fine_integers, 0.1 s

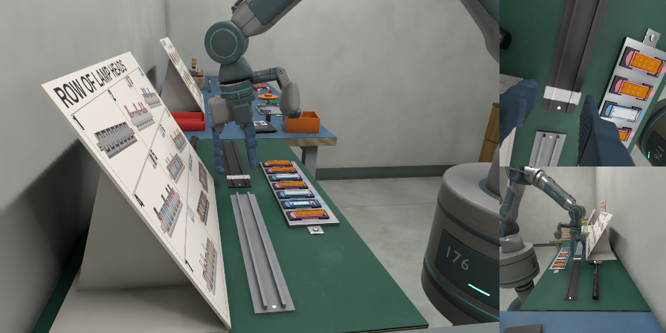R 484 -306 42, -18 6 -98, -95 26 19, 54. Base. Camera 783 357 310, -39 -85 -35, -91 40 2
48392,-30632,4152,18273,-24032,-2390,5423,0,0,0

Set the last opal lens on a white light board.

48419,-30593,3876,18262,-24043,-2390,5423,0,-18,0
